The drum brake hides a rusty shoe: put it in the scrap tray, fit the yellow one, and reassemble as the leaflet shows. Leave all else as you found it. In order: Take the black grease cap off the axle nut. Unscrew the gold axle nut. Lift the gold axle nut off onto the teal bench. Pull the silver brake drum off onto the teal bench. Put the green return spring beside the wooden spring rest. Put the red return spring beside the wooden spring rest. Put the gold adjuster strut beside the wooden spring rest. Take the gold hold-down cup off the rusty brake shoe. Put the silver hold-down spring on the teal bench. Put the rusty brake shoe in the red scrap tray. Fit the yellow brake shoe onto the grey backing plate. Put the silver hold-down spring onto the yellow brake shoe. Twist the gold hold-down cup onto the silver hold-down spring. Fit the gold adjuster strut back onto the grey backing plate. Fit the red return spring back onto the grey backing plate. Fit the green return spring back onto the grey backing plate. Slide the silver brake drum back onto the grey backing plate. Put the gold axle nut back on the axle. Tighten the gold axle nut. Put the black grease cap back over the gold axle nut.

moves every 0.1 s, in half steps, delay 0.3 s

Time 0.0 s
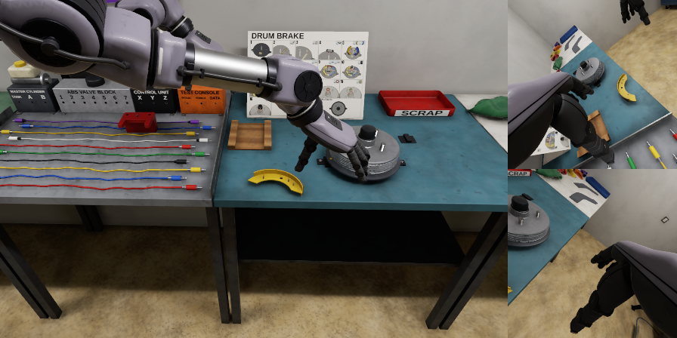C539 R535607384500600500600500497096t515488623i526605624m505606625r484606622l460602603e446525345 L469595453500600500400500502096t515512623i526395624m505394625r484394622l460398603e364545452

hold
Rm500498500
Rm500481499r501490501l500498501
Rm500456485r504458494l505476507
Rm500445462r505437467l511447495
Ri500499500m500460457r503450447l512440467
Rm500483470r501479458l507463454
Rr500498478l501491467
Ri500501500m500499494r500500492l499502485
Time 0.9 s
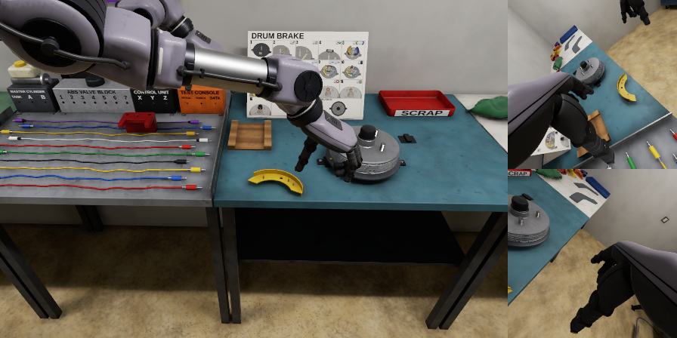C539 R535607384500600500600500498075t515488623i526605624m505552598r489549602l469559605e446525345 L469595453500600500400500502096t515512623i526395624m505394625r484394622l460398603e364545452

Rm500500495r500500496l500501494
Rr500500498
R502502496502502499500
R504502489502506496500l500500499
R508504481502510493500
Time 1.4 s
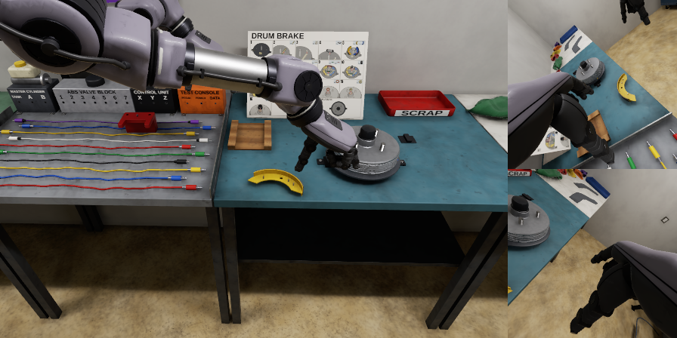C539 R535607384500600500600500498071t515488623i526605624m505543575r489540567l473538561e446525345 L469595453500600500400500502096t515512623i526395624m505394625r484394622l460398603e364545452

R511506474504512492500
R513510468504516489500
R514510462505520486500
R516508455508522484500
R517508447510522480500
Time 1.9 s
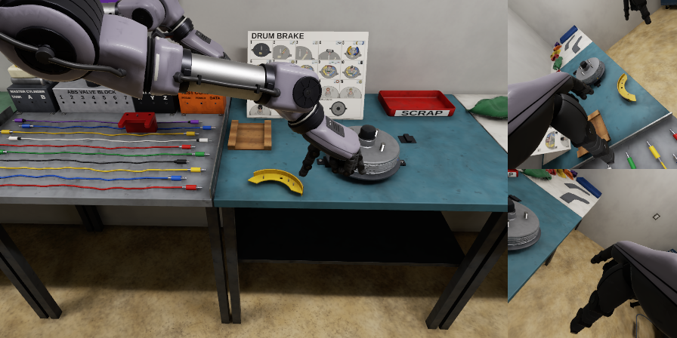C539 R537608381504600502600496491071t515488623i526605625m505543574r489540566l473538559e445526344 L469595453500600500400500502096t515512623i526395624m505394625r484394622l460398603e364545452

R516508442510524477500
R516506438513524475500
R513504435515524474500
R511504429517524472500
R508500428520522470500
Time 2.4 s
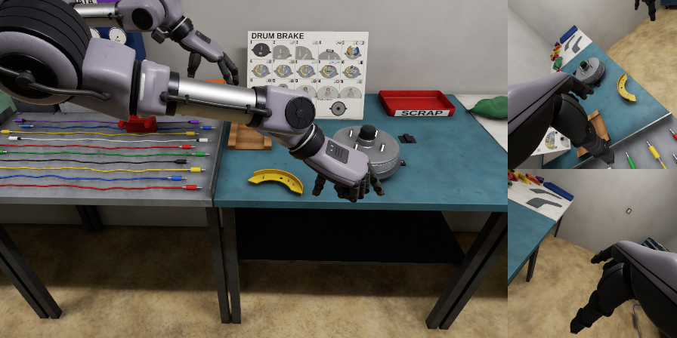C539 R543610367523597508593480469071t515488623i526605625m505543574r489540566l473538559e441531340 L469595453500600500400500502096t515512623i526395624m505394625r484394622l460398603e364545452

R504496426521518469500
R497494427523516467500
R492490426526512468500
R485488434527508469500
R478486434528504471500
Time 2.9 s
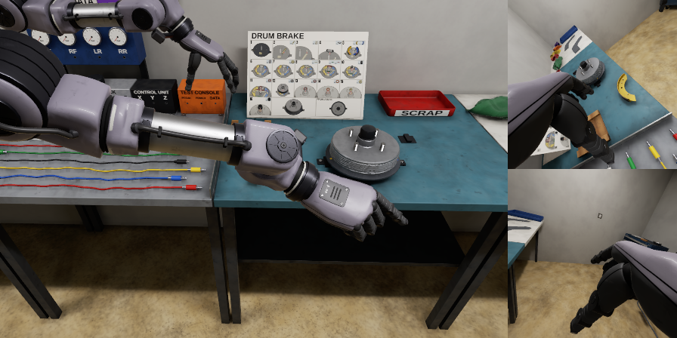C539 R546610348550585518577465447071t515488623i526605625m505543574r489540566l473538559e433539333 L469595453500600500400500502096t515512623i526395624m505394625r484394622l460398603e364545452

R472486441529500475500
R466486438531496479500
R458488441532492483500
R451490445532490489500e441520465
R441496445529488495500e437518467
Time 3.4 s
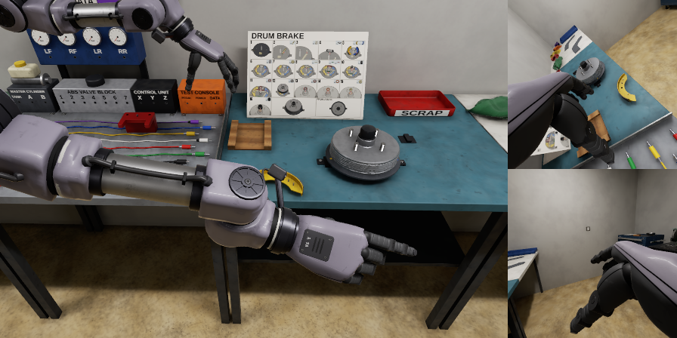C539 R542606332570563535566463435071t515488623i526605625m505543574r489540566l473538559e421546324 L469595453500600500400500502096t515512623i526395624m505394625r484394622l460398603e364545452

R429504443527488502500e433516461
R418514434523488510500
R407524427516488518500
R390532415509488526500
R373540403501490534500
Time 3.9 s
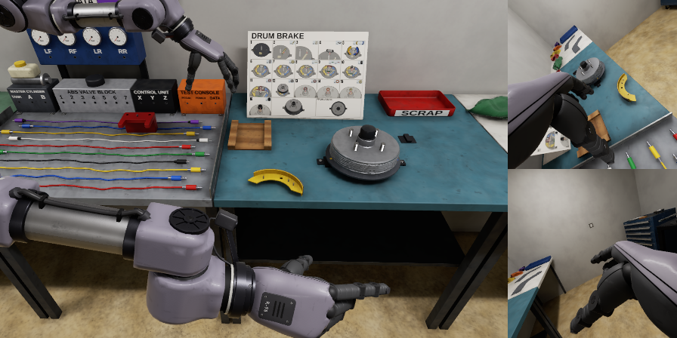C539 R526605317567548556571477434071t515488623i526605625m505543574r489540566l473538559e405551314 L469595453500600500400500502096t515512623i526395624m505394625r484394622l460398603e364545452

R357544388491494542500
R348540379481496545500
R350528378474498545500
R357514380468498544500
R370500388466500541500
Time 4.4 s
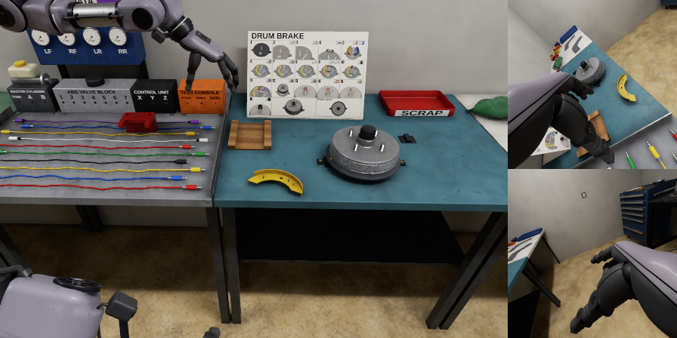C539 R492615291545565561580501440071t515488623i526605625m505543574r489540566l473538559e382550296 L469595453500600500400500502096t515512623i526395624m505394625r484394622l460398603e364545452

R385488399467502535500
R404476413467502530500
R418468424467502525500
R436466438469500519500
R447464450471500515500
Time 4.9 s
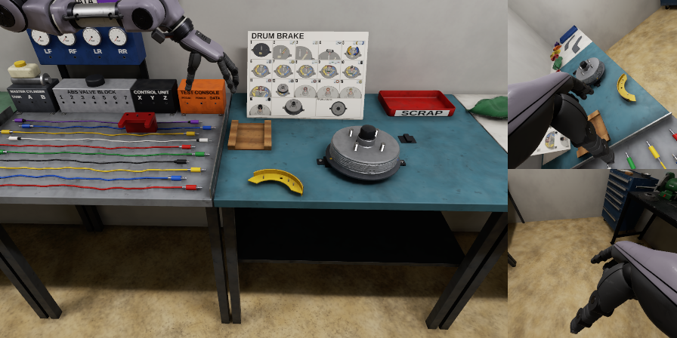C539 R456617260516591538577513438071t515488623i526605625m505543574r489540566l473538559e359536275 L469595453500600500400500502096t515512623i526395624m505394625r484394622l460398603e364545452

R457464460476500511500
R468466471478498507500
R477470477481498505500
R484474485485498504500
R490478490488498501500
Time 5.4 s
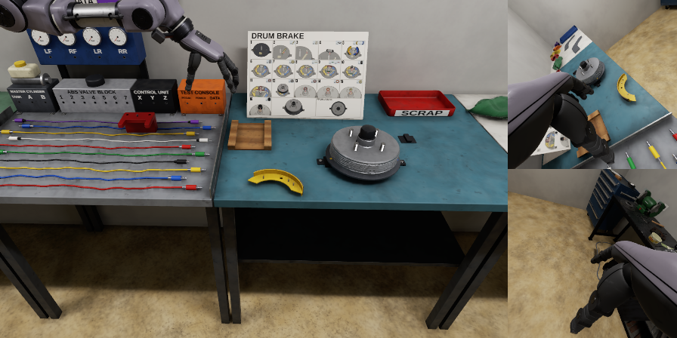C539 R440608245502599513576507435071t515488623i526605625m505543574r489540566l473538559e350519261 L469595453500600500400500502096t515512623i526395624m505394625r484394622l460398603e364545452

R492484493493498500500
R496490498494498499500
hold
R498500501
hold
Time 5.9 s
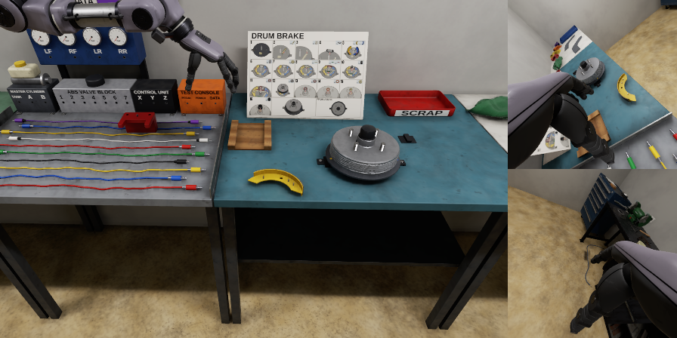C539 R436602241500600501577501436071t515488623i526605625m505543574r489540566l473538559e348510255 L469595453500600500400500502096t515512623i526395624m505394625r484394622l460398603e364545452

R499500498
hold
R499508498t500503501i500497501
R499528498t500506501i499494501
R500544500t500509501i499491501
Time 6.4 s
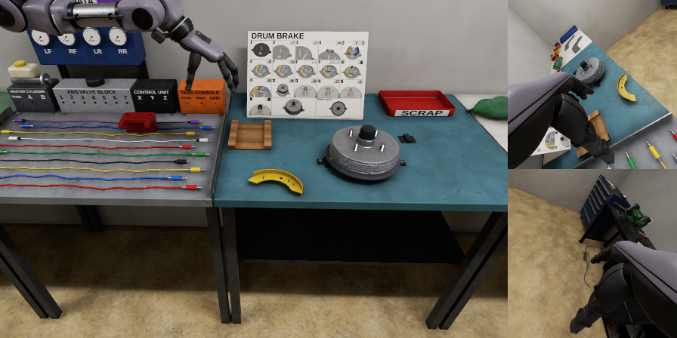C539 R436601241500600500577500436071t515488623i526605625m505543574r489540566l473538559e348509254 L469595453500600500400500502096t515512623i526395624m505394625r484394622l460398603e364545452

R501546502498500501500t500510500i499490500
R501536502498500501500t500510500i499490500
R500520500t500510500i499490500
Rt500506500i500496500
Rt500506500i500496500
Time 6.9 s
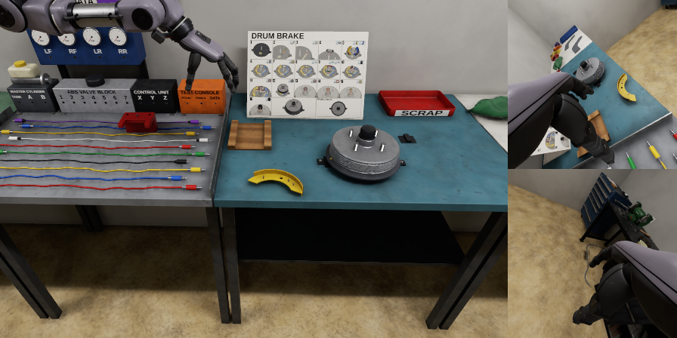C539 R436609241500600500577500436056t515497624i525595626m505543574r489540566l473538559e347519262 L469595453500600500400500502096t515512623i526395624m505394625r484394622l460398603e364545452

Rt500503500
Rt499500500i500500499
Rt500502500i500498500 B501500503
Rt501519498i499481498m500500499r500500499l500500499 B502499508
Rt500499500i500499500m500501500r500501500l500500501 B504498515
Rt500499500i500501500r500500501l500500501 B507497522
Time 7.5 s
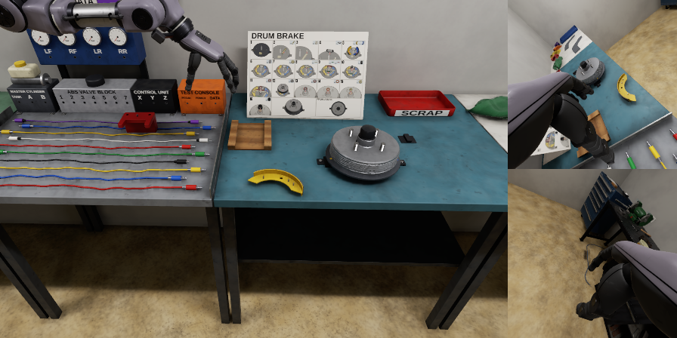C539 R436611241500600500577500436041t515508624i524585626m505543574r489540566l473538559e347521265 L469595453500600500400500502096t515512623i526395624m505394625r484394622l460398603e364545452

Rm500500501r500500501 B509496529
Rt500498500i500503500 B511495534
Rt500498500l500500499 B513495541
B515494547
B516494554
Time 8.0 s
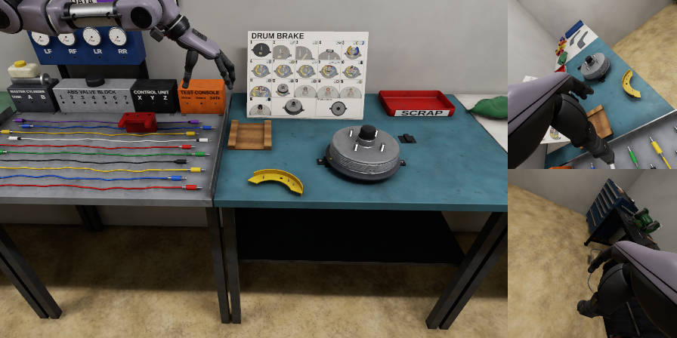C539 R447611243500600500581500441035t515512624i524580625m505544574r489540567l473538560e357521261 L467595458500600500400500496096t515512623i526395624m505394625r484394622l460398603e362545450

B517493558
B519492564
B521492568
B523492573
R500500503 B524491575
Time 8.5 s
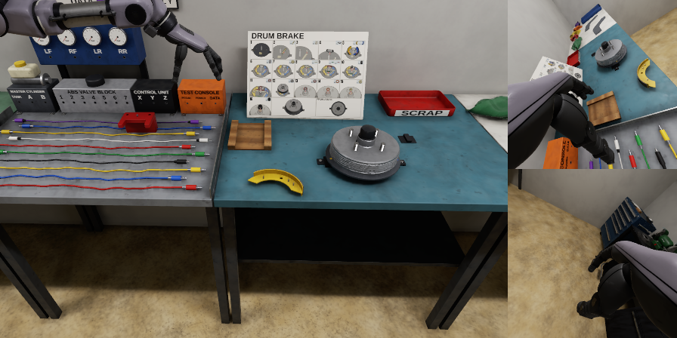C539 R481611257500600500591500459037t515510624i524583625m505544575r489540567l473538559e386521256 L457595470500600500403500476096t515512623i526395624m505394625r484394622l460398603e356545442

B524491578
B525491581
B526490583
B527490586
B526490585
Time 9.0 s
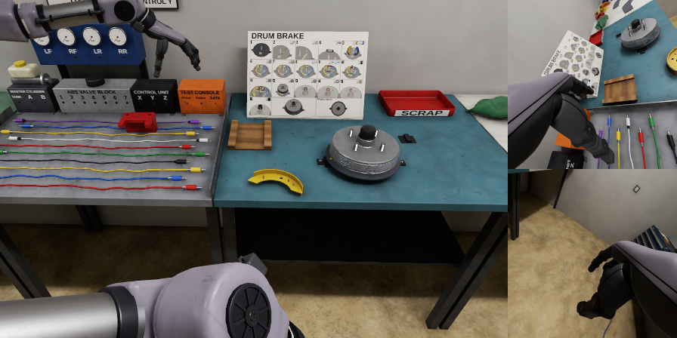C539 R522611285500600499599500485037t515510624i524583625m505544575r489540567l473538559e429521258 L440595483500600500413500450096t515512623i526395624m505394625r484394622l460398603e351545430

B526491585
B526491586
B526490584
B526490585
B526490583
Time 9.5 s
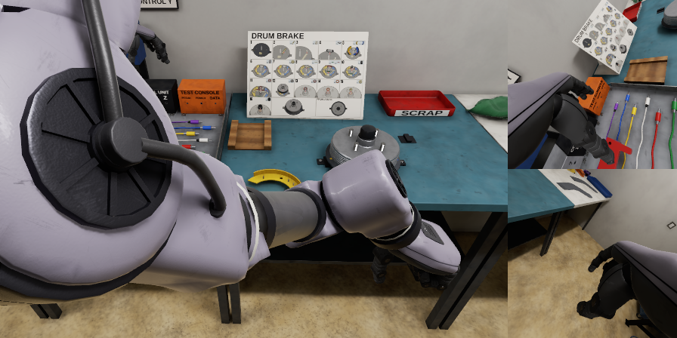C539 R557611330500600499599500517037t515510624i524583625m505544575r489540567l473538559e477521275 L417595492500600500433500425096t515512623i526395624m505394625r484394622l460398603e349545413

B525491581
B524491576
B523492573
B521492569
B520492566
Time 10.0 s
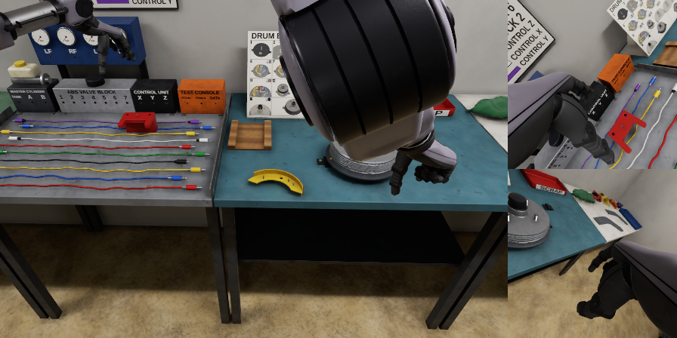C539 R576611381500600499589500546037t515510624i524583625m505544575r489540567l473538559e517521305 L393595494500600500459500409096t515512623i526395624m505394625r484394622l460398603e352545397

B518493560
B517493554
B516494550
B513494543
B511495539
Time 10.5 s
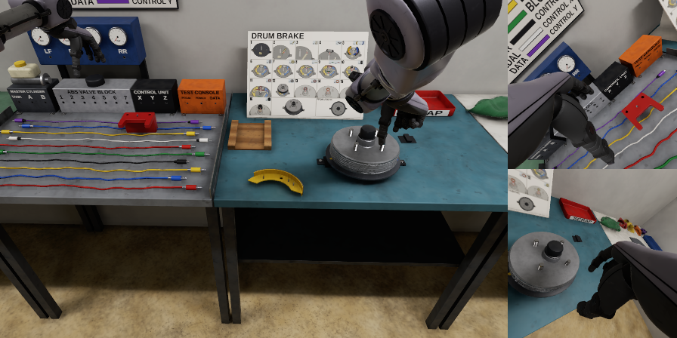C539 R579611425500600499575500567037t515510624i524583625m505544575r489540567l473538559e541521338 L374595489500600500483500401096t515512623i526395624m505394625r484394622l460398603e358545386

B509496531
B508497525
B506498518
B504499512
hold
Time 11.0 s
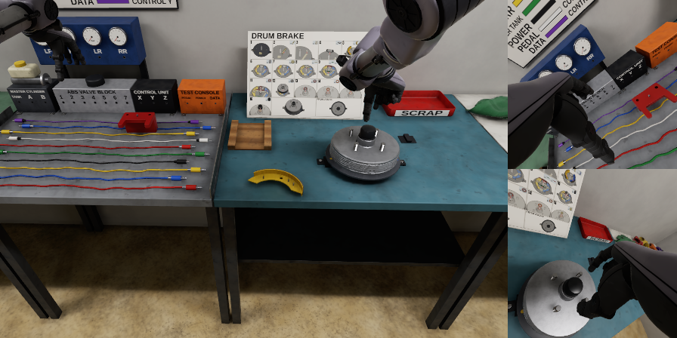C539 R576611451500600500564500577037t515510624i524583625m505544575r489540567l473538559e551521361 L364595485500600500497500400096t515512623i526395624m505394625r484394622l460398603e364545379

hold
hold
L500474493
L501450484
L500442483
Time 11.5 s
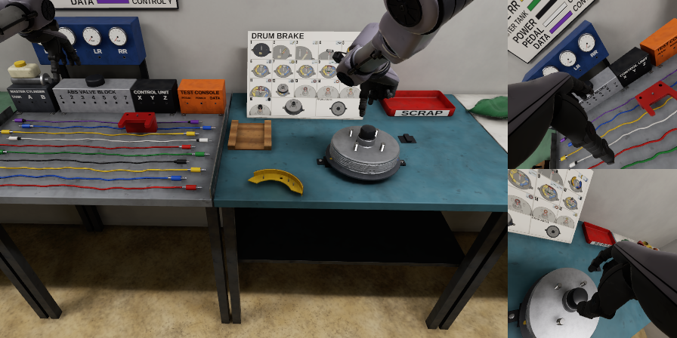C539 R574611456500600500562500578037t515510624i524583625m505544575r489540567l473538559e553521367 L361595484500600500500500400096t515512623i526395624m505394625r484394622l460398603e365545378

L501452484
L501472492
L500492497
hold
hold
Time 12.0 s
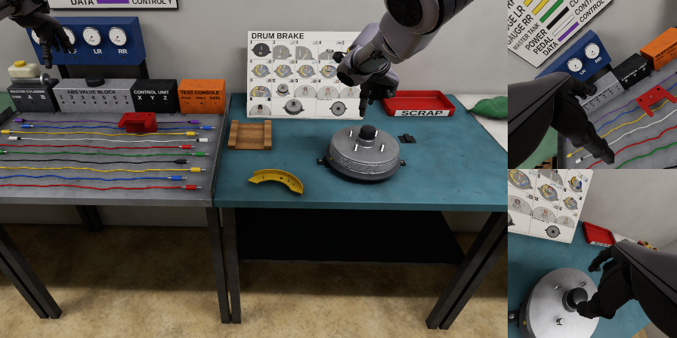C539 R574611456500600500562500578037t515510624i524583625m505544575r489540567l473538559e553521367 L362584480500600500500500400096t515512623i526395624m505394625r484394622l460398603e360542375

hold
hold
R511520494t500503500i500497500
R520540487500498500500t500513499i499488499m500500498r500500498l500500499
R519550488t500504500i500497500m500500499r500500499l500500501
R514552492t500498500i500502500l500500501
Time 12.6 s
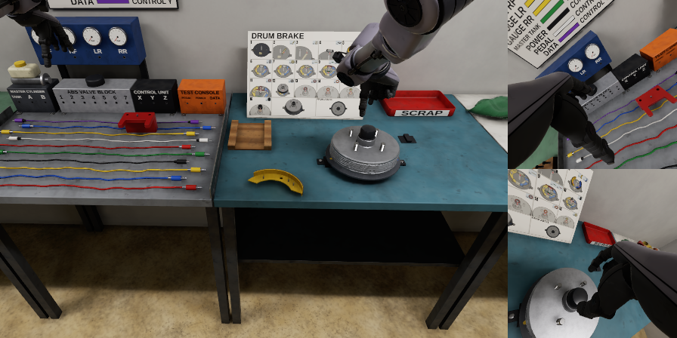C539 R575612456500600500562500578037t515511624i524582625m505544575r489540567l473538559e553521367 L362583480500600500500500400096t515512623i526395624m505394625r484394622l460398603e359542375

R508554497m500500501r500500501
R503550498
R499536498
R498522501
R500510500
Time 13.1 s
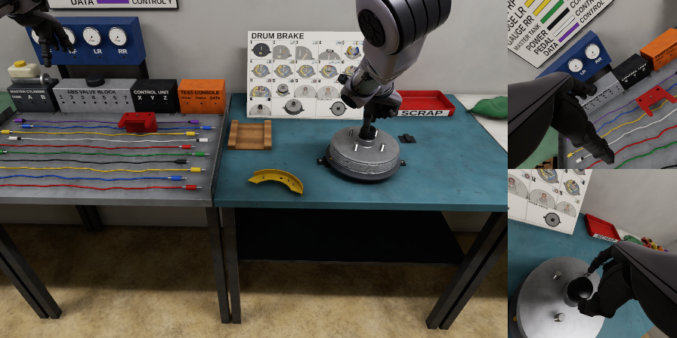C539 R579625454500600500561500579033t515513624i523580625m505544574r489540566l473538560e547529370 L362584480500600500500500400096t515512623i526395624m505394625r484394622l460398603e359542375

hold
hold
R500500500
hold
hold
hold
R500500503
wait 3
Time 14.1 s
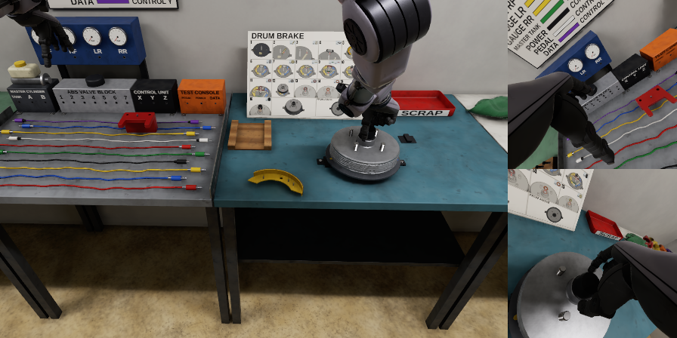C539 R578630453500600500561500579034t515513624i523580625m505544574r489540566l473538560e543533372 L362584480500600500500500400096t515512623i526395624m505394625r484394622l460398603e359542375

Rt500504500i500497500
Rt500508500i499493500
Rt500511500i499490500
Rt500503500i499489500
Ri500499500
Rt501513497i499489497m500500498r500500498l500500498
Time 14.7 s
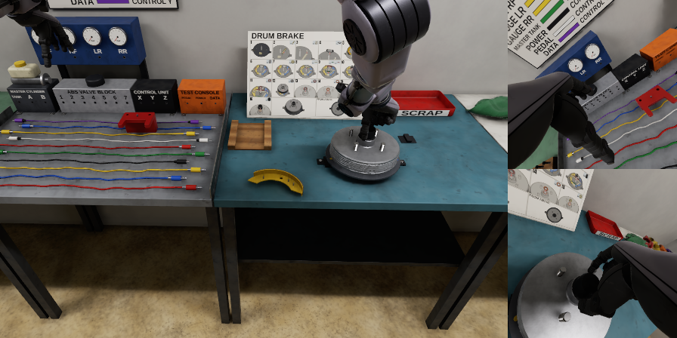C539 R578630454500600500561500579029t515516624i523577625m505544574r489540566l473538560e543533373 L362584480500600500500500400096t515512623i526395624m505394625r484394622l460398603e359542375

Rt502526494i498480493m500500497r500500497
Rt503530492i498474491m500500497r500500497l500500497
Rt504530492i498473491m500500497r500500497
Rt505532491i498471490m500500497r500500497l500500498
Rm500500497r500500497l500500498
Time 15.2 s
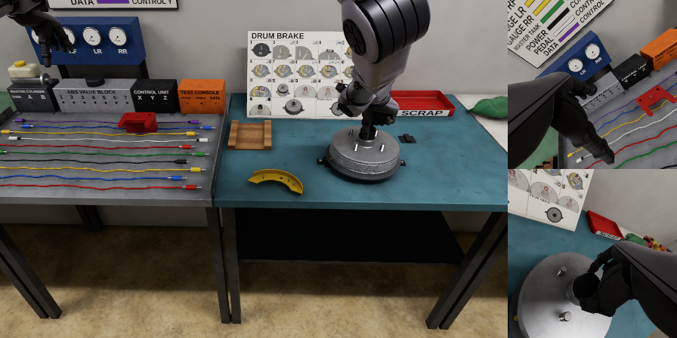C539 R578630454500600500561500579023t514519624i523571625m505544572r489540564l473538558e543533373 L362584480500600500500500400096t515512623i526395624m505394625r484394622l460398603e359542375

Rm500500497r500500497l500500498
hold
R503484500m500500497r500501497l500501498
R503458500
R498434497500504500500t506532490i498471489m500500497l500501498
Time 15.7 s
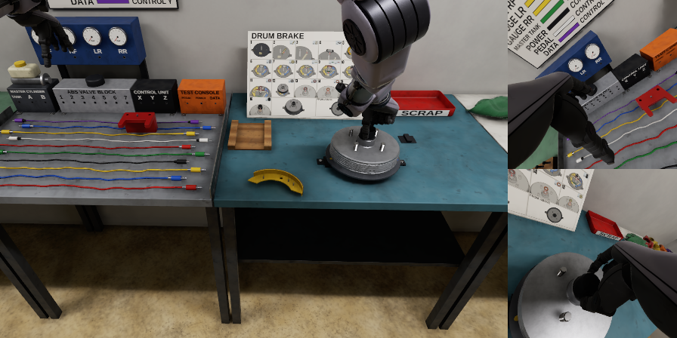C539 R578630454500600500561500579023t513519624i523571625m505544568r489540560l473538555e543533373 L362583480500600500500500400096t515512623i526395624m505394625r484394622l460398603e359542375

R487426490500510500500m500501498r500501499l500501498
R469452476501526502500
R449498459501546502500
R430538448500558500500
R427554447500560500500
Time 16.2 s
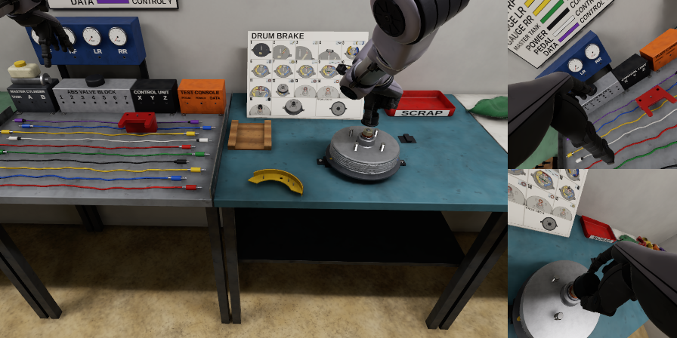C539 R577616452501600500566500575022t513520624i523571625m505544563r488542556l472539552e550525367 L362584480500600500500500400096t515512623i526395624m505394625r484394622l460398603e359542375

R431558449500560500500
R434562450498560501500
R435566451498556501500
R442568454500550500500
R449572459500546500500
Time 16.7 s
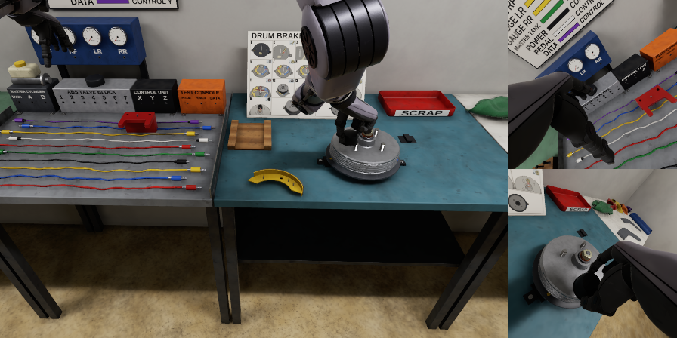C539 R559627439500600500595500531023t513520624i523571625m505545563r488542556l472539551e527535361 L362584480500600500500500400096t515512623i526395624m505394625r484394622l460398603e359542375

R455572467500540500500
R469564476498528501500
R486552488498512501500t507531491i497470489m500500499r500501499l500501499
R498540497
R500528500500500500500
